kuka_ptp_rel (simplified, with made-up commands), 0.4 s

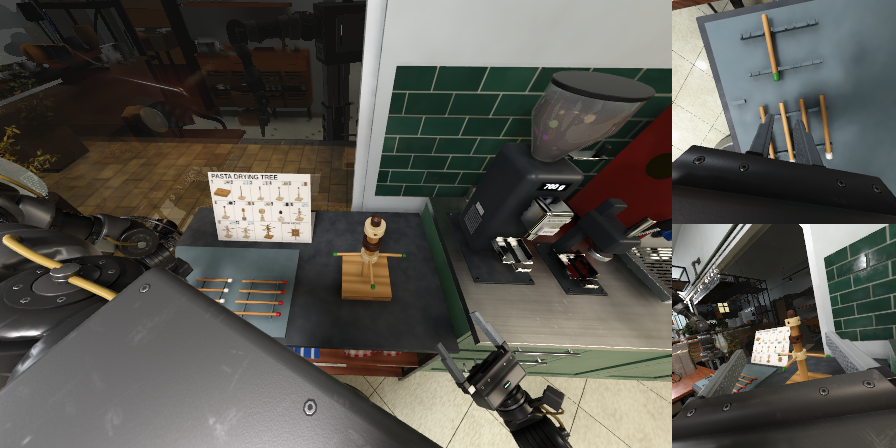R joints 23 55 -90 117 36 25 -144, 372 -130 1092, 48 84 24, 87 -50 0, 110. L joints 64 94 -123 106 -35 -24 8, 166 647 908, -4 21 -98, 100 5 -3, 28. Torso joints 917. Base. Camera 119 37 1611, 58 31 -75, 47 -88 0

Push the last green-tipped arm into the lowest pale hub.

R: PTP_REL {A1 0.00, A2 0.02, A3 0.02, A4 -0.07, A5 0.02, A6 0.08, A7 0.09}
L: PTP_REL {A1 -4.23, A2 -1.56, A3 -3.16, A4 -14.60, A5 6.47, A6 10.58, A7 11.33}
